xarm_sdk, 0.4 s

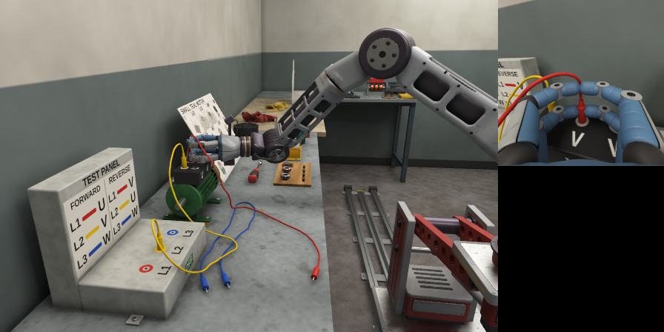R 133 -827 191, 26 -97 1, -97 -26 -2, 0, tips 19 -8 131, 18 6 131, -18 11 129, -18 -10 130. Base. Camera 1052 -494 458, -93 -16 -32, -16 99 -1
arm.set_servo_cartesian([133.2, -827.3, 190.6, -57.8, -88.6, 162.8])
arm.set_gripper_position(0)
arm.move_thumb(18.8, -7.7, 130.5)
arm.move_index(18.4, 6.2, 131.2)
arm.move_middle(-18.4, 11.4, 129.4)
arm.move_ring(-18.4, -10.4, 129.6)
base.move(0.0, 0.0, 0.0)

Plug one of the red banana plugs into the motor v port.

arm.set_servo_cartesian([133.2, -827.5, 190.3, -57.2, -88.6, 162.2])
arm.set_gripper_position(163)
arm.move_thumb(18.8, -19.4, 130.9)
arm.move_index(18.4, 20.3, 130.5)
arm.move_middle(-18.4, 19.8, 131.1)
arm.move_ring(-18.4, -20.2, 131.3)
base.move(-0.1, 0.0, 0.0)
